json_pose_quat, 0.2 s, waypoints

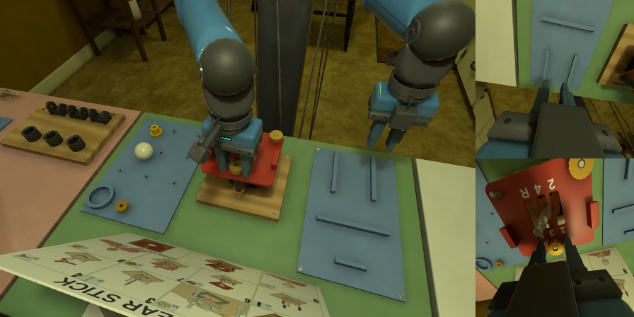R 433 5 132, 0 0 -100, 8 100 0, 39. L 312 276 147, 0 0 -100, -1 -100 0, 24. Base. Camera 738 123 558, -59 -22 -77, -28 96 -6
{"right": {"position": [0.433, 0.005, 0.132], "rotation": [0.001, 0.041, 0.999, -0.002], "gripper": 0.039}, "left": {"position": [0.312, 0.276, 0.147], "rotation": [0.001, 1.000, -0.004, -0.001], "gripper": 0.024}, "base": [0.000, 0.000, 0.000]}

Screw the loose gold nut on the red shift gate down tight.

{"right": {"rotation": [0.002, -0.152, 0.988, -0.001], "gripper": 0.023}, "left": {"gripper": 0.023}}
